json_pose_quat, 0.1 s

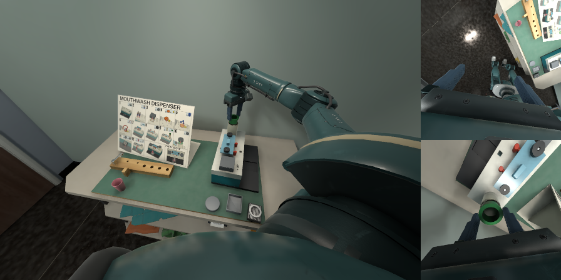R 520 -487 243, 0 0 -100, -3 100 0, 52. L 392 278 620, 0 0 -100, 0 -100 0, 110. Base. Head -35 42. Camera 98 -48 618, 61 -43 -67, -57 -82 0
{"right": {"position": [0.520, -0.487, 0.243], "rotation": [0.000, 0.017, -1.000, -0.002], "gripper": 0.052}, "left": {"position": [0.392, 0.278, 0.620], "rotation": [0.000, -1.000, 0.000, 0.000], "gripper": 0.110}, "base": [0.000, 0.000, 0.000], "head": [-0.611, 0.733]}

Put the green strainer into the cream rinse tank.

{"right": {"position": [0.521, -0.488, 0.235], "gripper": 0.049}, "head": [-0.610, 0.732]}
